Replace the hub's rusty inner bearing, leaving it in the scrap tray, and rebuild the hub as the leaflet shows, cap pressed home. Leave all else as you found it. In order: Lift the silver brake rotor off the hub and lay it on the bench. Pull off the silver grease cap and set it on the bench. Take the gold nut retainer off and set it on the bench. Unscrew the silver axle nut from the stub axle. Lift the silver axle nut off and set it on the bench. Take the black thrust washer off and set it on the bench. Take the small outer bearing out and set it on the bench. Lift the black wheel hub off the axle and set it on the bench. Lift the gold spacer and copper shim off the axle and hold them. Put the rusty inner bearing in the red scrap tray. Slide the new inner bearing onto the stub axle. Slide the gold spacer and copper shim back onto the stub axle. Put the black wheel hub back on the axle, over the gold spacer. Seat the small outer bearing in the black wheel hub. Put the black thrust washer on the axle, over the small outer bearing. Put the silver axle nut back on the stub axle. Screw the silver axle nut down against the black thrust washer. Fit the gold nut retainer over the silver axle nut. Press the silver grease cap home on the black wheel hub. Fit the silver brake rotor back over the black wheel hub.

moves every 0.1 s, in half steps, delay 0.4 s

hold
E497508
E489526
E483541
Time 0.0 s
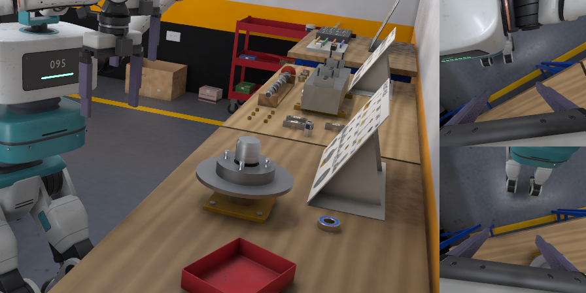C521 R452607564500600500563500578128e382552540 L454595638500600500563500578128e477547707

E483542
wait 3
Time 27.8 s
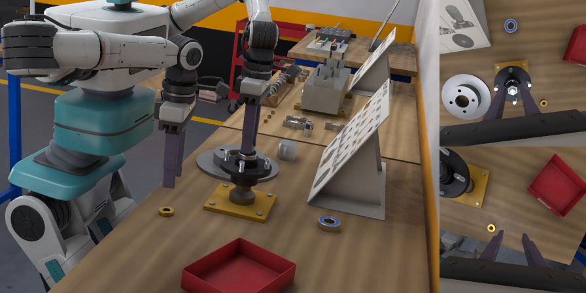C521 R491630528500600500485500401052e433558481 L532625573500600500463500407037e524536645

L500500500500616500500
L500500500500614500500
L500502500501614502500
L500500500500616500500
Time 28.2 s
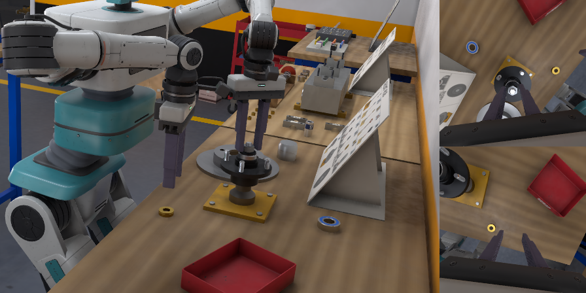C521 R491630528500600500485500401052e433558481 L532626573500600500405500468037e529543647

L500500500500616500500e509518501
L500500500500616500500
L500500500500616500500
L500500500500616500500
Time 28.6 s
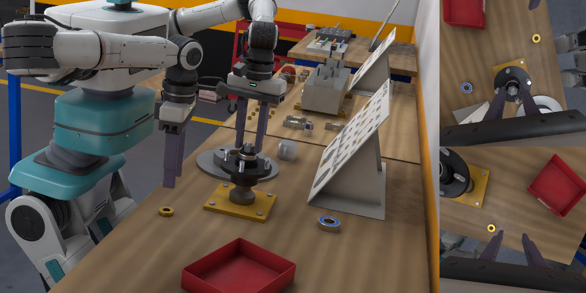C521 R491630528500600500485500401052e433558481 L532626573500600500421500561037e533550648

L500500500502614499500
L500500500500614500500e504514499
L498500501500616500500
L500500500500616500500
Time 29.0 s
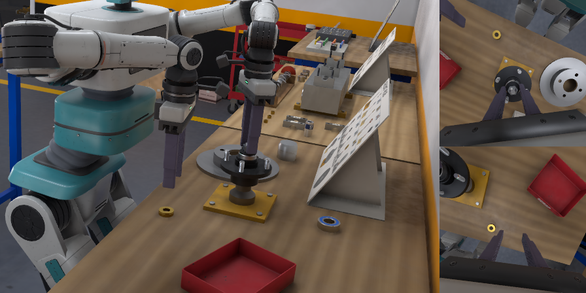C521 R491630528500600500485500401052e433557481 L532625573500600500496500600037e535554648

L500500500500616500500
L500500500500608500475
L500500500500566500500
L500500500500524500500
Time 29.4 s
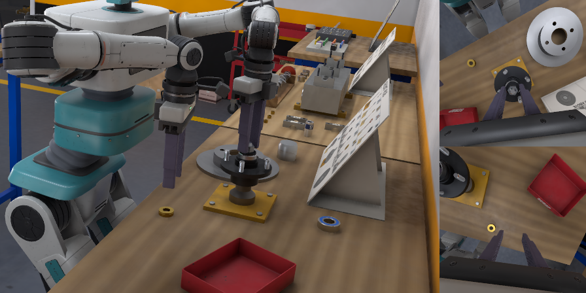C521 R491630528500600500485500401052e433558481 L532625573500600500574500567037e536558648

hold
hold
hold
hold
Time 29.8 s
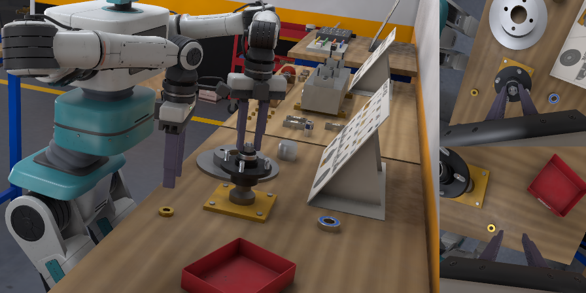C521 R491630528500600500485500401052e433558481 L532625573499600500598501522023e537561648

hold
L500500500502450499500e496486499
L500500500502402499500
L500500500500386500500
L500500500500386500500
L500500500502384499500e492478496
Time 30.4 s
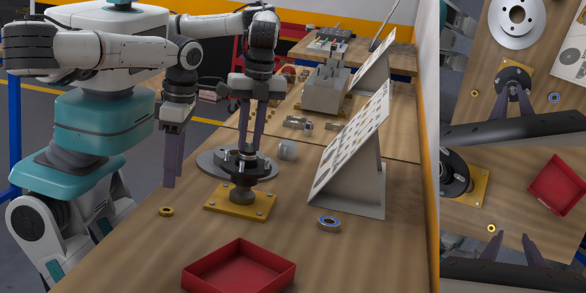C521 R491630528500600500485500401052e433558481 L532625573500600500597501526023e537561648

L500500500502384499500
L500500500500384500500
L500500500500384500500
L500500500502384499500e488474496
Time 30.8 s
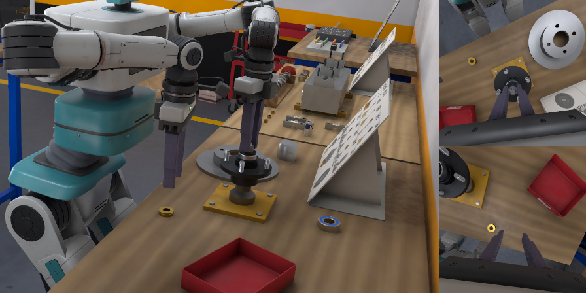C521 R491630528500600500485500401052e433558481 L532625573500600500544500590023e536557649

L500500500500384500500
L500500500500384500500
L500500500500386500500
L500500500500386500500
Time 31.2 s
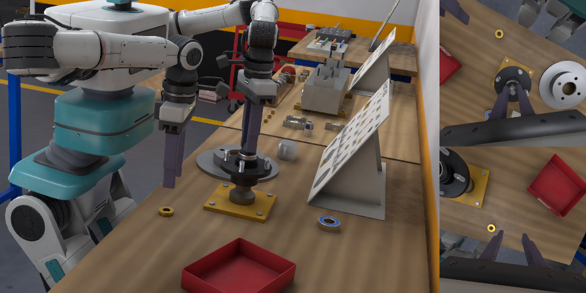C521 R491630528500600500485500401052e433558481 L532625573500600500449500586023e533551648

L500500500501384502500e485474494
L500500500500384500500
L500500500500384500500
L500500500500384500500
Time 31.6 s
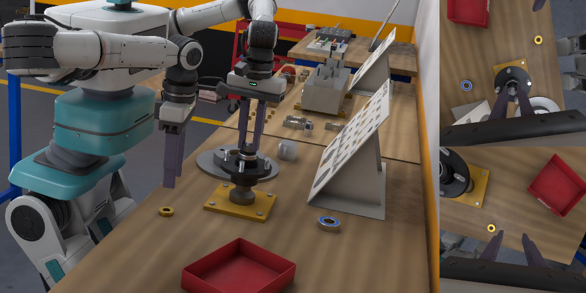C521 R491630528500600500485500401052e433558481 L532625573500600500404500528023e532548648

L500500500500384500500e480472490
L500500500500384500500
L500500500500384500500
L500500500500384500500
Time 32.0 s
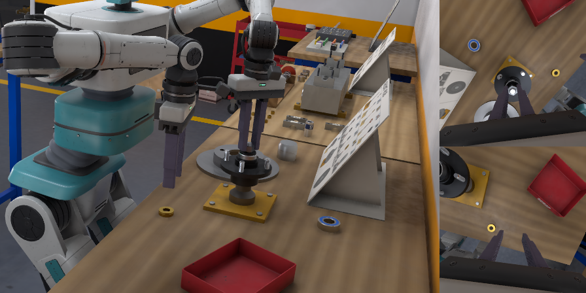C521 R491630528500600500485500401052e433558481 L532625573500600500424500435023e528541646

L500500500500386500500e472470486
L500500500500386500500
L500500500500392500514
L500500500500432500500
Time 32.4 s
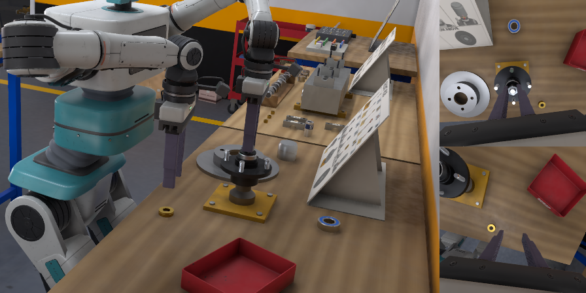C521 R491630528500600500485500401052e433558481 L532625573500600500501500400023e523535644

L500500500500476500500
hold
hold
hold
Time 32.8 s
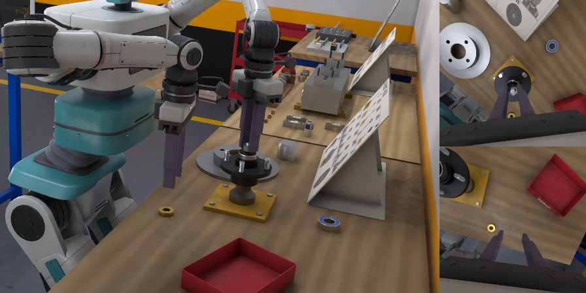C521 R491630528500600500485500401052e433558481 L532625573500600500567500426023e517530641

hold
hold
hold
hold
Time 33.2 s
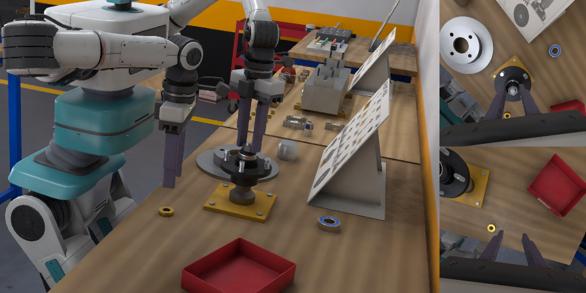C521 R491630528500600500485500401052e433558481 L532625573500600500568500427037e517530641

L500500500500548500500
L500500500500598500500
L500502500500614500500
L500500500500614500500
L500500500500616500500e520524510
L500500500500616500500
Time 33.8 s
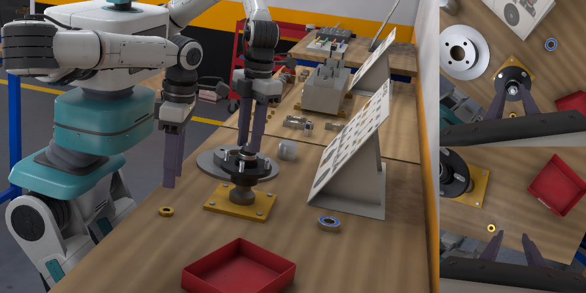C521 R491630528500600500485500401052e433558481 L532625573500600500538500407037e520532643

L500500500500616500500
L500500500500616500500
L500502500500614500500
L500500500500614500500
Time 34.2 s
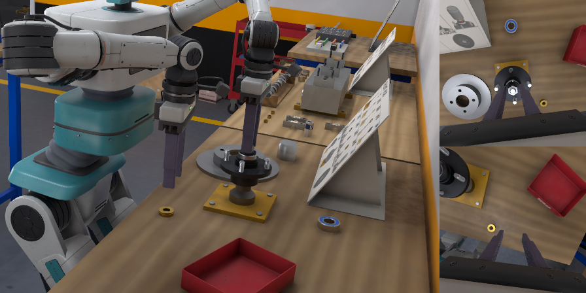C521 R491630528500600500485500401052e433558481 L532625573500600500453500412037e526538645

L500500500500616500500e514522504
L500500500500616500500
L500500500500616500500
L500502500501616502500
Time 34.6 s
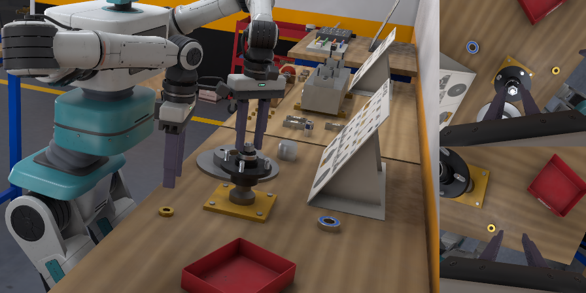C521 R491630528500600500485500401052e433558481 L532625573500600500402500478037e530545647

L500500500501614502500e509520501
L500500500500614500500
L500500500500616500500
L500500500500616500500
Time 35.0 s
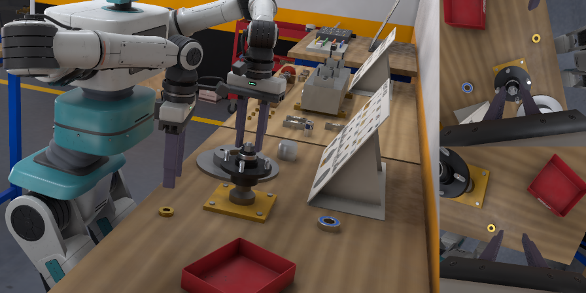C521 R491630528500600500485500401052e433558481 L532625573500600500421500561037e533550648

L500500500500616500500
L500500500500616500500e504512499
L499502498500616500500
L500500500500614500500
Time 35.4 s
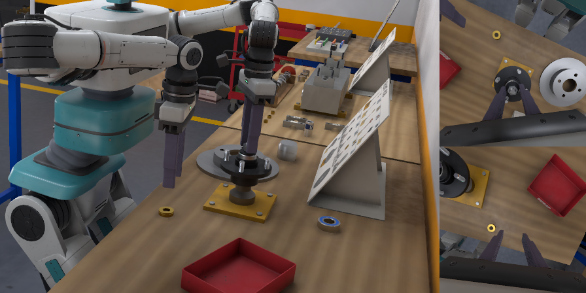C521 R491630528500600500485500401052e433558481 L533625573500600500496500600037e535555648

L500500500500614500500
L500500500499608498475
L500500500499568498500
L500500500500524500500
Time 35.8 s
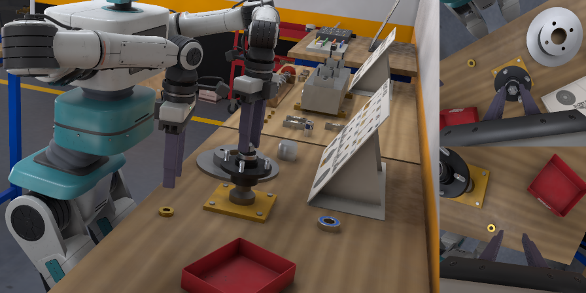C521 R491630528500600500485500401052e433558481 L532625573500600500574500567037e536558648

hold
hold
hold
hold
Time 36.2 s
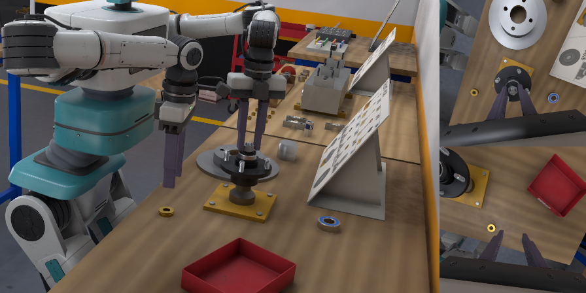C521 R491630528500600500485500401052e433558481 L532625573500600499598500522023e537560648

hold
L500500500500452500500
L500500500500402500500e495482497
L500500500500386500500
L500500500500386500500
L500500500500384500500
L500500500500384500500e492480496
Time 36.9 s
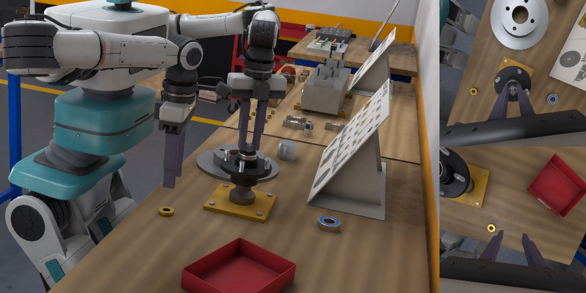C521 R491630528500600500485500401052e433558481 L532625573500600499589500545023e536559648

L500500500500384500500
L500500500500384500500
L500500500500384500500e491478499
L500500500500384500500
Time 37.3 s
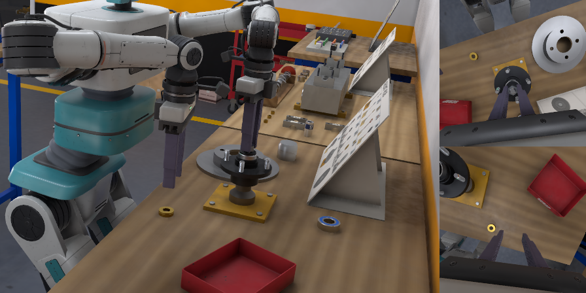C521 R491630528500600500485500401052e433558481 L532625573500600500523500597023e535555648

L500500500500384500500
L500500500500384500500e489476497
L500500500500384500500
L500500500500384500500
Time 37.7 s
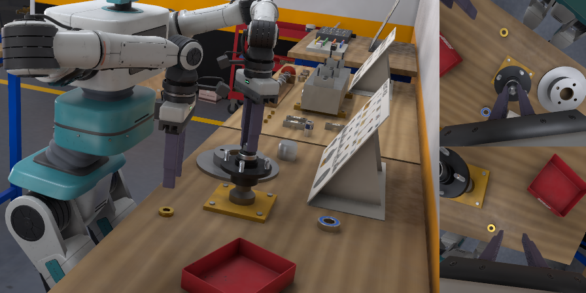C521 R491630528500600500485500401052e433558481 L532625573500600500440500580023e533550648

L500500500500386500500
L500500500500386500500e484472495
L500500500500384500500
L500500500500384500500
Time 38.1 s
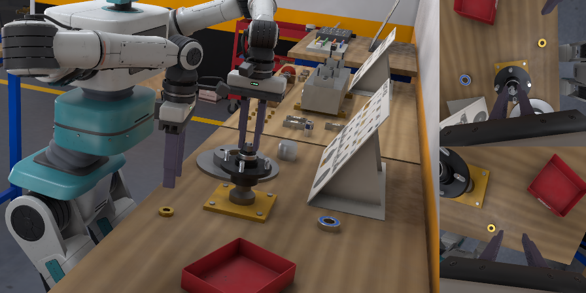C521 R491630528500600500485500401052e433558481 L532625573500600500400500505023e531546647

L500500500500384500500
L500500500500384500500e475468489
L500500500500384500500
L500500500500386500500
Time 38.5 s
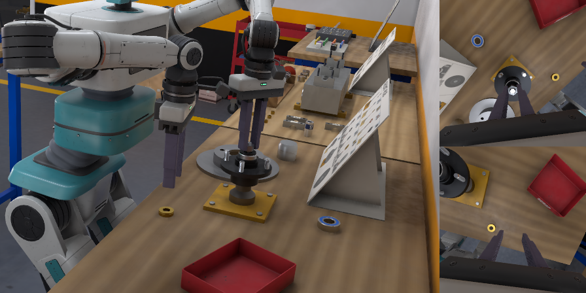C521 R491630528500600500485500401052e433558481 L532625573500600500424500435023e528541646

L500500500500386500500
L500500500502392499514
L500500500502432499500
L500500500500476500500
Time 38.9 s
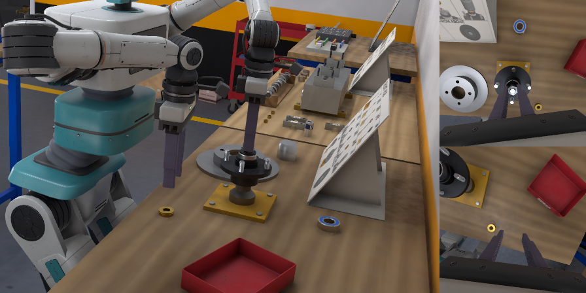C521 R491630528500600500485500401052e433557481 L532625573499600500512500401023e522533644

hold
hold
L500500500
hold
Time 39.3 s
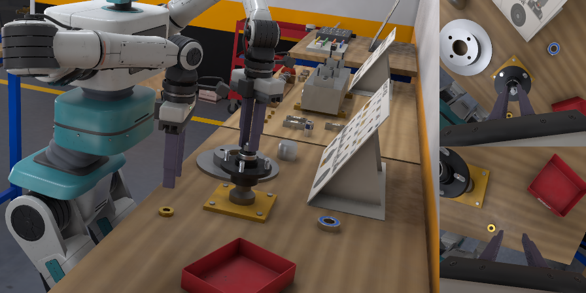C521 R491630528500600500485500401052e433558481 L532625573500600500568500426029e518530642

hold
L500500500500548500500
L500500500500598500500
L502500499500614500500
L500500500500614500500
L500500500500616500500e520524510
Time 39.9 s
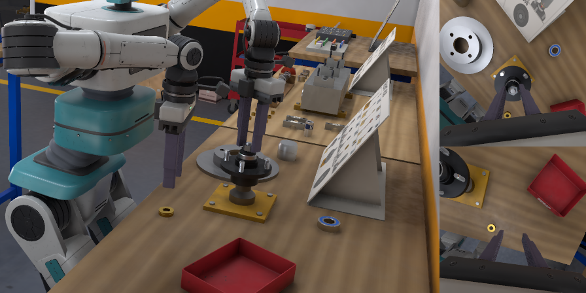C521 R491630528500600500485500401052e433558481 L532625573500600500564500424037e519531642

L500500500500616500500
L500500500500616500500
L500500500498616501500
L500502500498614501500
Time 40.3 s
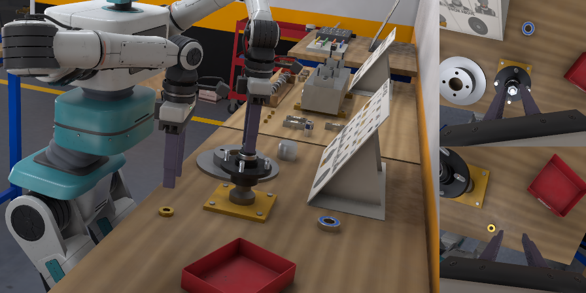C521 R491630528500600500485500401052e433558481 L532625573500600500485500401037e525537645

L500502500500614500500e514522504
L500500500500616500500
L500500500500616500500
L500500500500616500500
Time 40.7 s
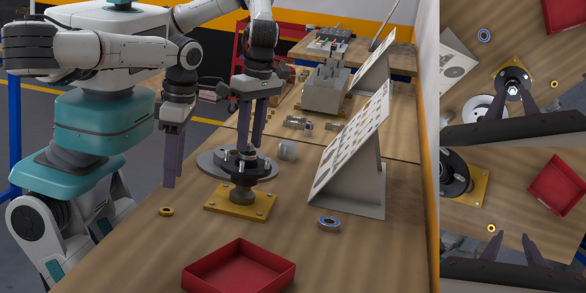C521 R491630528500600500485500401052e433558481 L532625573500600500414500449037e530544647

L500500500500616500500
L500500500500614500500e507518502
L500500500500614500500
L500500500500616500500
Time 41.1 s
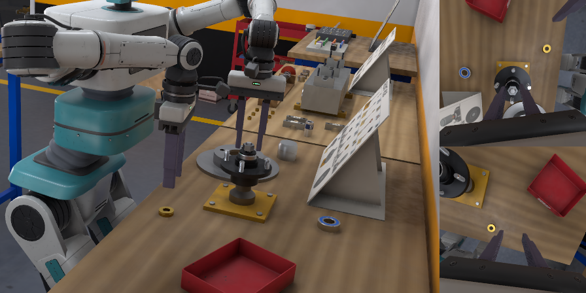C521 R491630528500600500485500401052e433558481 L532625573500600500405500533037e532549648

L500500500500616500500
L500502500500616500500e506516498
L500500500500616500500
L500500500500616500500
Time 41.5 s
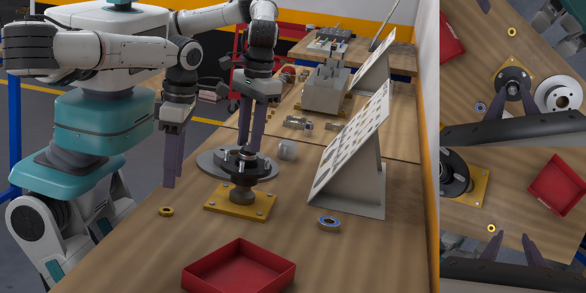C521 R491630528500600500485500401052e433558481 L532625573500600500464500593037e534553648

L500500500500614500500
L500500500500614500500
L500500500499608498475e502506499
L500500500499568498500
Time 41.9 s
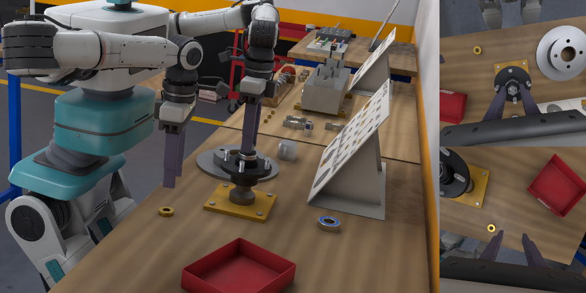C521 R491630528500600500485500401052e433558481 L532625573500600500539501592037e535556649

L500500500502524499500
hold
hold
hold
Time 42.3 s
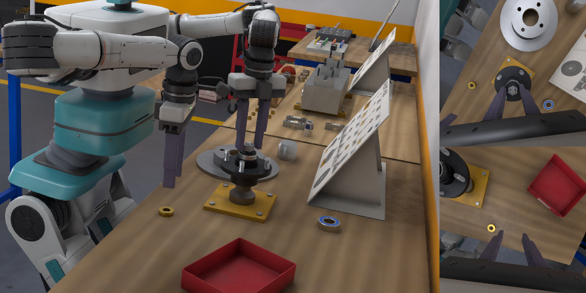C521 R491630528500600500485500401052e433558481 L532625573500600499597500526037e536560649

hold
hold
L500500500500452500500
L500500500500402500500
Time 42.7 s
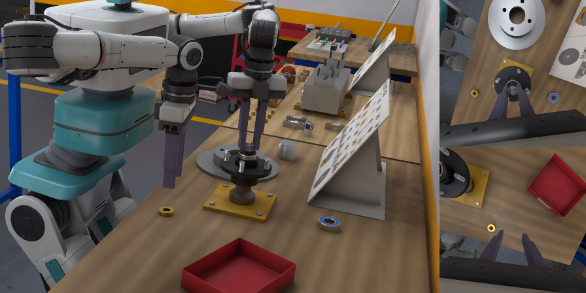C521 R491630528500600500485500401052e433558481 L532625573500600500598500522023e536560648

L500500500500386500500
L500500500500386500500
L500500500500384500500
L500500500500384500500e494480500
L500500500499384498500
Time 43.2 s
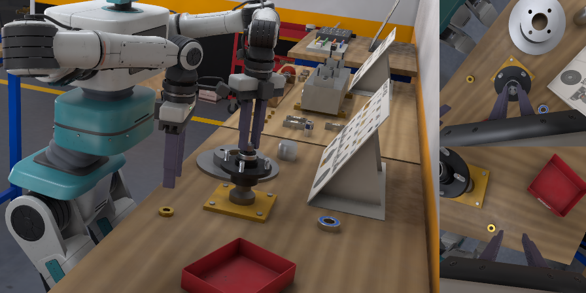C521 R491630528500600500485500401052e433558481 L532625573500600500570500571023e536558648

L500500500500384500500
L500500500500384500500
L500500500500384500500e489472497
L500500500500384500500
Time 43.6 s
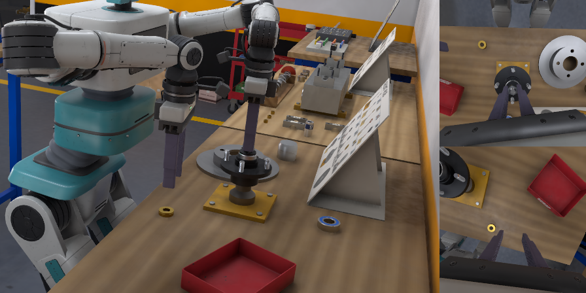C521 R491630528500600500485500401052e433558481 L532625573500600500491500600023e535554648

L500500500500384500500
L500500500500384500500
L500500500500386500500
L500500500500386500500
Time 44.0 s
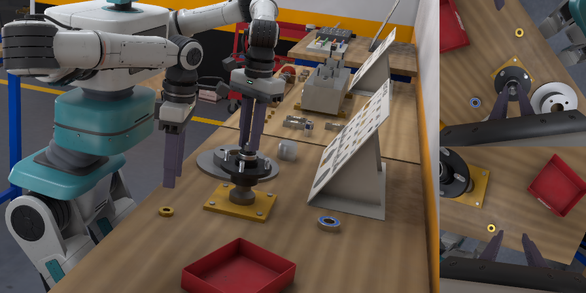C521 R491630528500600500485500401052e433558481 L532625573500600500418500557023e533549648

L500500500502384499500e482472491
L500500500500384500500
L500500500500384500500
L500500500500384500500e477470489
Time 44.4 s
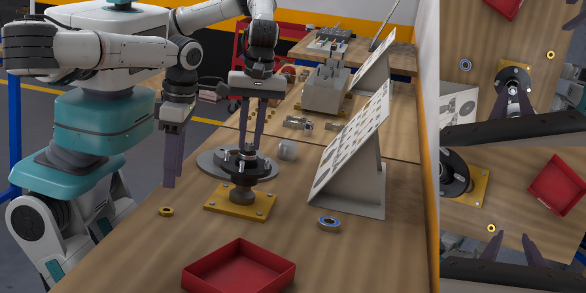C521 R491630528500600500485500401052e433558481 L532625573500600500403500474023e530545647

L500500500500384500500
L500500500500384500500
L500500500500384500500
L500500500500386500500
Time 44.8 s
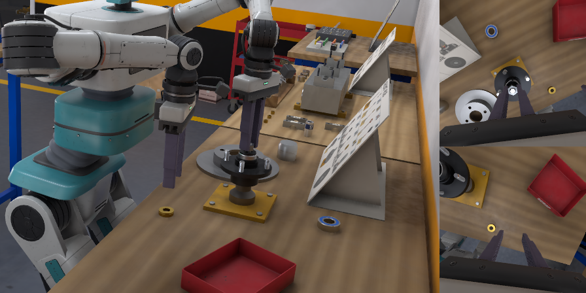C521 R491630528500600500485500401052e433558481 L532625573500600500458500409023e526538646

L500500500500392500514
L500500500500432500500
hold
L500500500500498500500
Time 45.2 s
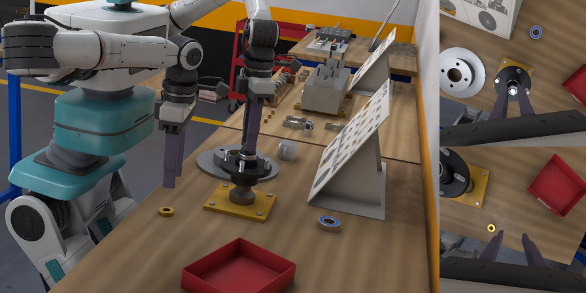C521 R491630528500600500485500401052e433558481 L532625573500600500533500406023e522534644

hold
hold
hold
hold
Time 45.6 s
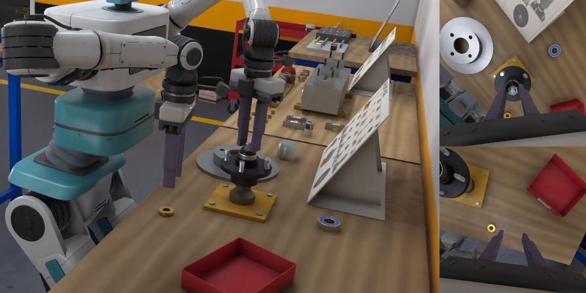C521 R491630528500600500485500401052e433558481 L532625573500600500568500427037e519531642

L500500500500546500500
L500500500500592500500e520518510
L500502500500610500500
L500500500500612500500
L500500500500610500500
L502500499500610500500
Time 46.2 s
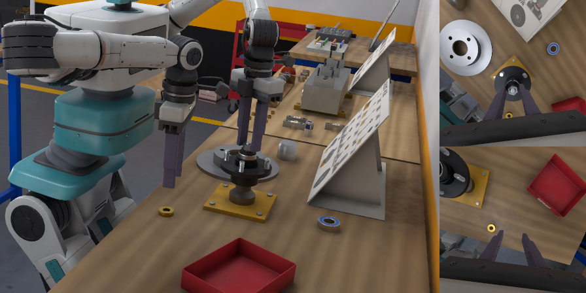C521 R491630528500600500485500401052e433558481 L532624573500600500557500418037e520532643

L500500500500610500500
L500500500500610500500e516522505
L500502500500612500500
L500500500500612500500
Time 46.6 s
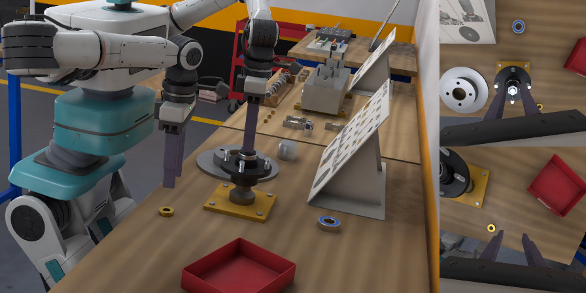C521 R491630528500600500485500401052e433558481 L532625573500600500468500405037e526539646

L500500500500610500500
L500500500500610500500
L500500500500610500500e509520501
L500500500500610500500
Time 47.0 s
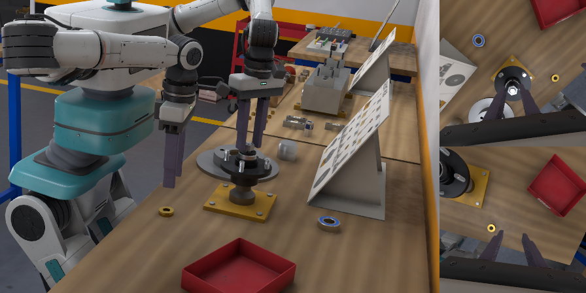C521 R491630528500600500485500401052e433557481 L532625573500600500408500461037e530544647

L500500500500612500500
L500502500500612500500
L500502500500610500500
L500500500502610499500e506516498
